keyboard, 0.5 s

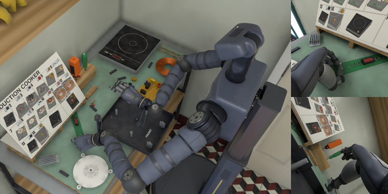R -28 1313 1040, -52 50 70, -71 -71 -2, 92, tips 15 -12 123, 19 106 124, 4 84 123, -13 91 123, -28 98 105. L -210 1417 819, -22 80 55, 92 -1 39, 3, tips 17 -33 107, 18 -58 108, 6 -45 62, -10 -43 56, -22 -42 51. Base. Camera 2253, 7 79 61, 100 -8 0

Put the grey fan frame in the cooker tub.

R> x20 index -2 0 0 middle 2 -15 -35 ring 3 -29 -51 little 5 -46 -48 L> x3
